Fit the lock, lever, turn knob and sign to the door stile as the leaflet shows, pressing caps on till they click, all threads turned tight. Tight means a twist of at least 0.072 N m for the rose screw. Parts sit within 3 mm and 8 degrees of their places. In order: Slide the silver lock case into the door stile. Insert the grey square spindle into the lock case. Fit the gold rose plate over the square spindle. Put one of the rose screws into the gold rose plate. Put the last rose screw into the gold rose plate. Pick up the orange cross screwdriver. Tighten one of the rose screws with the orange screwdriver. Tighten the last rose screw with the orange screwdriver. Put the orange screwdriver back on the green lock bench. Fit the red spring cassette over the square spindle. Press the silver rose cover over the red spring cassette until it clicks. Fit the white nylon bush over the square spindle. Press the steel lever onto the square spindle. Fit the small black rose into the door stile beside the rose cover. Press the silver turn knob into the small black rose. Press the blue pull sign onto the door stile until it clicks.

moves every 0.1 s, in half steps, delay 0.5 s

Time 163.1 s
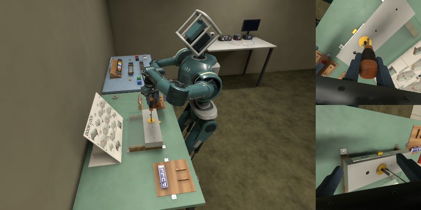C537 R505683509506585448540450423110e493653609 L488661470500600500414500448028e521601402

L500508498497618504500
L500508498497618504500
L496508497498618502500e496512499
L496508497498616502500e498510498
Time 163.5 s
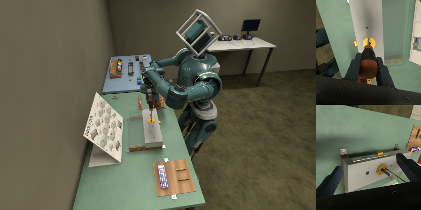C537 R505683509506585448540450423110e493653609 L488661470501600501402501522028e520604401

L496508497498618502500e496514499
L496508499498620502500e496514497
L497508496500618502500e498514500
L501508496499608504500e500514498
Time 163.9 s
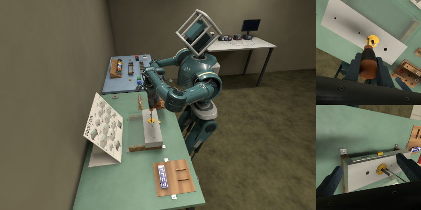C537 R505683509506585448540450423110e493653609 L488661470501600500465500594028e519608401

L499508496499568504500
L496508499498526502500
L496508499498506502500
hold
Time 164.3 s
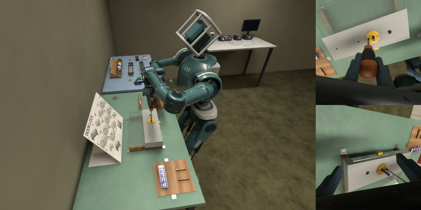C537 R505683509506585448540450423110e493653609 L488661470501600500541499591028e518610401

L498506498
L498500498
L496494497500492502500
L496492497500450502500
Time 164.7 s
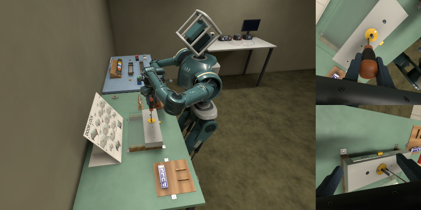C537 R505683509506585448540450423110e493653609 L488661470501600500581499559028e518612401

L500494500497408504500e504484499
L502498500500388502500
L500498500502384500500e504484503
L500500498502382500500
